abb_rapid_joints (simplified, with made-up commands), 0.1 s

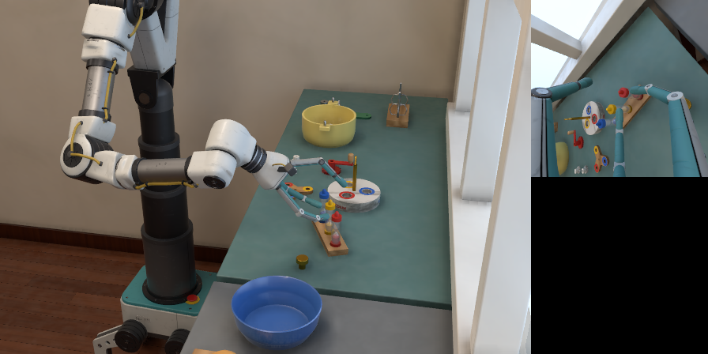R joints -4 37 18 99 -111 65 -43, 566 -348 128, 66 38 -64, -56 -32 -77, 68, tips 0 -63 199, 25 14 200, -25 14 200. Torso joints 501. Base. Camera 813 -1704 927, -24 85 -47, 96 27 -1
MoveAbsJ [-4.3,36.6,17.8,99.2,-110.8,64.6,-42.6], v10, fine, tool0;
g_MoveTo 67.6;
Set_thumb [0.0,-62.6,199.3];
Set_index [25.2,14.4,199.6];
Set_middle [-25.2,14.4,199.6];
Set_torso [500.6];
Set_base [0.0,0.0,0.0];

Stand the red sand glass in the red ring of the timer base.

MoveAbsJ [-3.8,36.4,17.3,98.6,-111.0,64.4,-42.8], v30, fine, tool0;
g_MoveTo 67.3;
Set_thumb [0.0,-63.0,199.6];
Set_index [25.2,14.3,199.4];
Set_middle [-25.2,14.3,199.4];
Set_base [0.0,0.2,0.0];
